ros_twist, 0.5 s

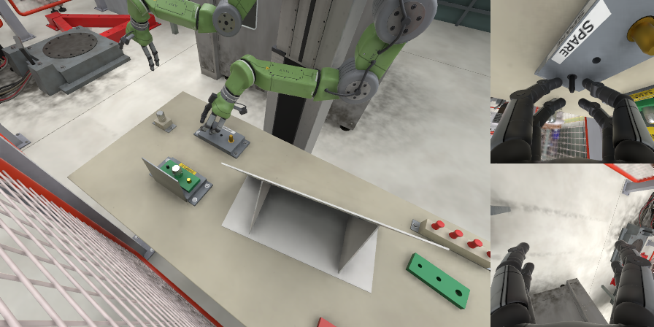R 306 -559 116, 13 -42 -90, 36 -83 43, 126, tips 18 -74 147, 18 74 147, -18 74 147, -18 -74 147. L 319 -89 47, 43 -34 -83, 62 79 0, 29, tips 18 22 147, 18 -23 146, -18 -18 146, -18 18 146. Base. Camera 633 427 643, -41 -41 -82, -72 69 1

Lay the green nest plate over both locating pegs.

right_twist: {linear: {x: 0.000, y: 0.000, z: 0.000}, angular: {x: 0.00, y: 0.00, z: 0.00}}
right_gripper: {position: 0.126}
right_thumb: {thumb_x: 0.000, thumb_y: 0.000, thumb_z: 0.000}
right_index: {index_x: 0.000, index_y: 0.000, index_z: 0.000}
right_middle: {middle_x: 0.000, middle_y: 0.000, middle_z: 0.000}
right_ring: {ring_x: 0.000, ring_y: 0.000, ring_z: 0.000}
left_twist: {linear: {x: 0.022, y: 0.043, z: 0.079}, angular: {x: -0.01, y: 0.02, z: 0.05}}
left_gripper: {position: 0.025}
left_thumb: {thumb_x: 0.000, thumb_y: -0.004, thumb_z: -0.001}
left_index: {index_x: 0.000, index_y: 0.011, index_z: 0.000}
left_middle: {middle_x: 0.000, middle_y: 0.000, middle_z: 0.000}
left_ring: {ring_x: 0.000, ring_y: 0.000, ring_z: 0.000}
cmd_vel: {linear: {x: 0.000, y: 0.000}, angular: {z: 0.000}}
